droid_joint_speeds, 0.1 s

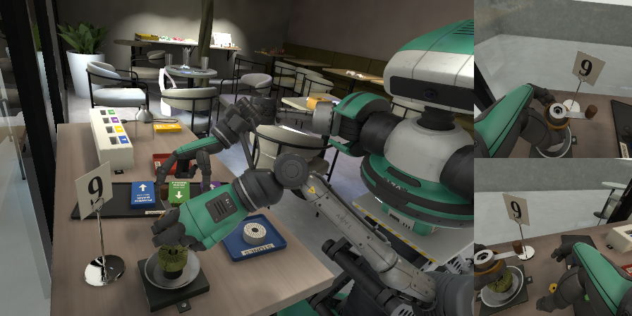R joints 94 52 -71 108 -131 76 -78, 638 -165 120, 32 41 -85, 80 -60 1, 82, tips 15 -2 125, 23 95 126, 6 95 125, -10 41 65, -22 40 59. L joints 76 10 -44 83 27 -75 82, 691 -47 133, 24 -60 -76, -93 -37 0, 45, tips 15 -16 124, 24 -76 126, 6 -76 125, -10 -42 56, -22 -42 51. Torso joints 167. Camera 811 326 460, -47 -77 -43, -88 47 12

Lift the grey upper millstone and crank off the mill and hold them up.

[0.01, -0.05, 0.00, -0.04, 0.00, 0.01, 0.00, 0.14, 0.000, 0.000, 0.000, 0.000, 0.000, 0.000, 0.000, 0.000, 0.000, 0.000, 0.000, 0.000, 0.000, 0.000, 0.000, 0.25, 0.05, 0.06, 0.07, 0.20, -0.25, 0.00, 0.68, 0.000, 0.000, 0.000, 0.000, 0.000, 0.000, 0.000, 0.000, 0.000, 0.000, 0.000, 0.000, 0.000, 0.000, 0.000, -0.001]
